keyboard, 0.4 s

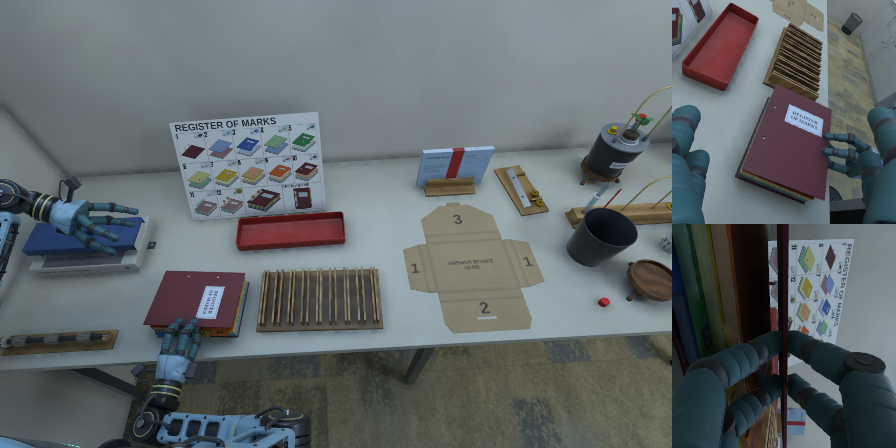R -388 840 316, 6 4 100, -1 -100 4, 0, tips 18 -5 130, 19 6 130, -19 6 131, -19 -6 130. L -518 669 478, 87 49 -6, 19 -43 -88, 112, tips 19 66 131, 19 -66 131, -19 -66 131, -19 66 131. Base. Camera 909, -3 81 58, 100 3 0

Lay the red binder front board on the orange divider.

R> r1 k10 thumb 0 0 1 index 0 0 -1 ring 0 0 -1
